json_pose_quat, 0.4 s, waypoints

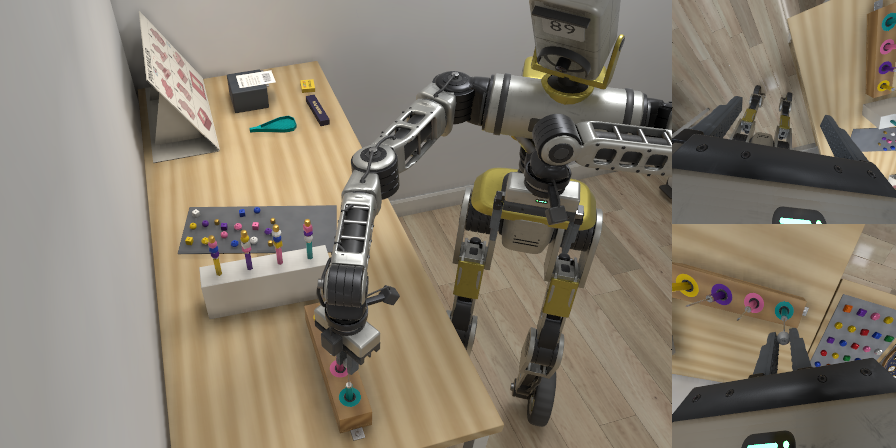R 617 -300 169, -1 0 -100, 51 86 0, 17. L 402 -33 340, 0 0 -100, 0 -100 0, 110. Base. Camera 1224 -125 1113, -69 -21 -69, -28 96 -2
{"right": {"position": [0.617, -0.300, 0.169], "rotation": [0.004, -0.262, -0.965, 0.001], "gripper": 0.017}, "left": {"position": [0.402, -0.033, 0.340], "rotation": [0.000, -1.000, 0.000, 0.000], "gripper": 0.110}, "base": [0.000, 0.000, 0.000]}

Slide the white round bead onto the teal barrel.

{"right": {"position": [0.616, -0.300, 0.148], "gripper": 0.011}}
